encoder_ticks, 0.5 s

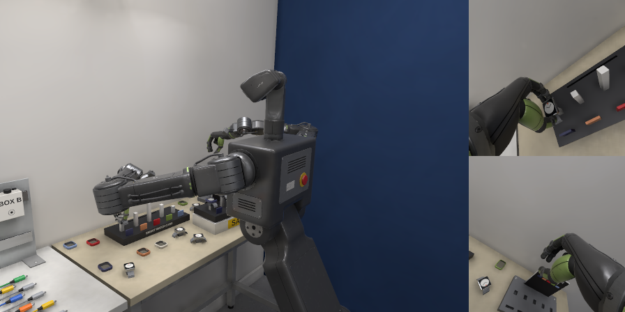R joints 95 74 -86 119 -130 58 -123, 538 -311 287, 37 0 -93, 93 0 37, 16, tips 15 31 125, 24 62 125, 6 62 125, -10 40 66, -22 39 59. L joints 74 42 -83 93 48 -63 57, 588 185 96, 0 -1 -100, -100 3 0, 35, tips 15 -21 124, 24 -70 126, 6 -71 125, -10 -43 56, -22 -42 51. Torso joints 473. Base. Camera -532 947 657, 58 -78 -23, -80 -60 3
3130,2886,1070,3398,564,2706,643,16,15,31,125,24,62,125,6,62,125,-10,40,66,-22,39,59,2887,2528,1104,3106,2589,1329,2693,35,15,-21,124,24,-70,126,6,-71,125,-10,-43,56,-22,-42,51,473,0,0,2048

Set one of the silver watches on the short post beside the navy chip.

3130,2886,1070,3399,564,2706,643,16,15,31,125,24,62,125,6,62,125,-10,40,66,-21,39,60,2876,2526,1103,3098,2582,1340,2695,20,16,-32,122,23,-63,124,6,-66,123,-10,-43,55,-21,-41,51,473,0,0,2048
